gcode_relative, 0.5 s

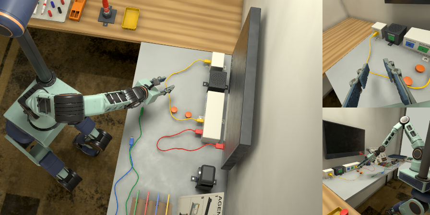R 370 424 120, 19 76 -62, 97 -24 0, 46. Base. Camera 735 -241 1721, -18 32 -93, 83 56 3

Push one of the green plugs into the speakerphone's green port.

G91 G1 X-9.9 Y-93.5 Z-0.3 A-0.1 B-0.2 C16.6 S49.0
